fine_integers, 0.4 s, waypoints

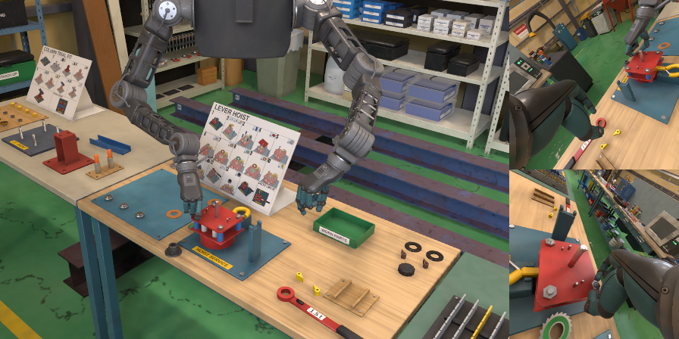R 495 -156 86, 0 0 -100, 99 17 0, 13, tips 18 28 107, 17 67 109, 7 44 63, -11 42 56. L 667 165 214, -1 0 -100, -32 95 1, 17, tips 15 -25 125, 15 -70 125, 6 -43 74, -10 -40 66. Base. Camera 1833 -68 947, -88 6 -46, 6 100 2
49531,-15625,8609,20205,24034,3,1250,1805,2810,10656,1732,6671,10867,675,4450,6256,-1067,4221,5588,66697,16483,21437,5083,-30931,-66,1665,1522,-2475,12454,1536,-6951,12542,601,-4329,7428,-997,-3994,6583,0,0,0

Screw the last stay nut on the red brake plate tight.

49637,-15659,8641,10405,29648,36,1228,1718,2725,10616,1730,6680,10767,625,4339,7269,-1001,4018,6497,66729,16500,21464,5085,-30933,-72,1667,1513,-2503,12452,1508,-6886,12537,589,-4354,7391,-997,-3996,6568,9,11,4
